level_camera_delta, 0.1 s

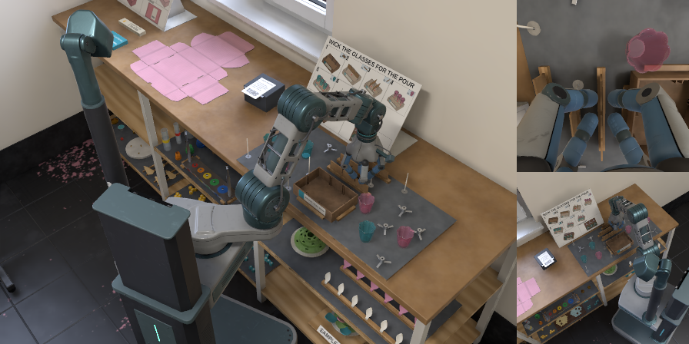R 277 1301 1296, 0 100 0, -100 0 8, 26, tips 0 -22 158, 22 0 157, 0 22 157, -22 0 157. Base. Camera 1385, -3 70 71, 100 4 0

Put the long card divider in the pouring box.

R500505503500500500499i501500500m500500500r499500500 B500500500
